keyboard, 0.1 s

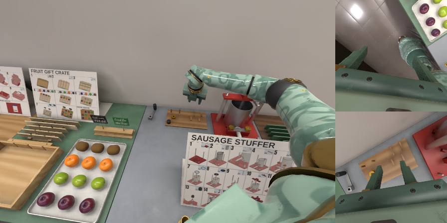R 146 463 569, 15 92 36, 93 0 -37, 43. L -511 283 -79, 0 100 1, 87 0 49, 110. Base. Camera 626, 0 69 72, 100 0 0

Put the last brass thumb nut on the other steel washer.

R> a21 f17 w3 i1 q6
